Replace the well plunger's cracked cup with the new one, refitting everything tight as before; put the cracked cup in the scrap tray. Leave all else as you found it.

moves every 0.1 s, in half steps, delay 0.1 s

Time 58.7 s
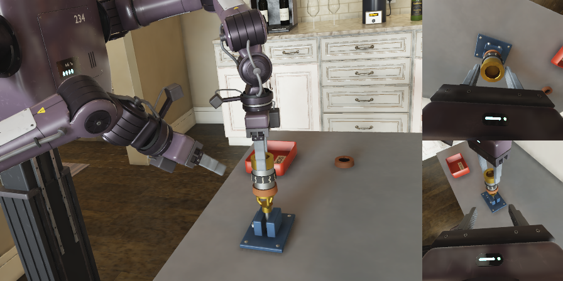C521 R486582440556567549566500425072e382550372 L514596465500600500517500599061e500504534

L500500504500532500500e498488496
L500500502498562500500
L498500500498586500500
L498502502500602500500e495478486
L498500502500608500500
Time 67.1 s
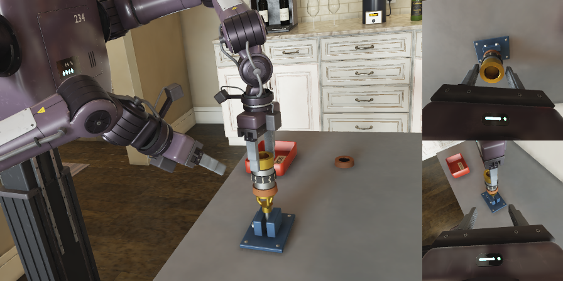C521 R486582440556567549566500425072e382550372 L514597465500600500565500576061e499501533

L498498504500608500500
L500500502500608500500
L498498502500608500500e493476488
L498498502498608500500
L498498502500608500500e489472483
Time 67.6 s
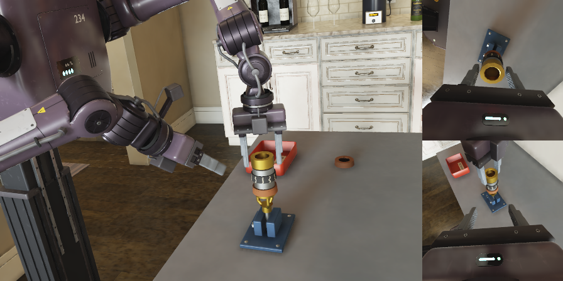C521 R486582440556567549566500425072e382550372 L514597465500600500598500483061e498494530

L498500504500608500500
L500498502500608500500e498496494
L500498502500608500500
L500500504500608500500e500502498
L498498504498608500500e502506502
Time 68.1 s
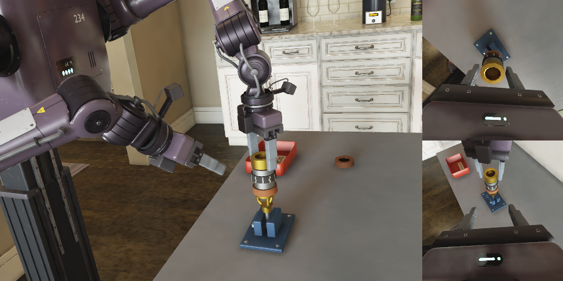C521 R486582440556567549566500425072e382550372 L515597465500600501525501403061e496490528

L498498504498608500500e502506500
L498498502500608500500e500504496
L498500502500608500500e500504496
L498500502500608500500e498498494
L500498502500608500500e500502498
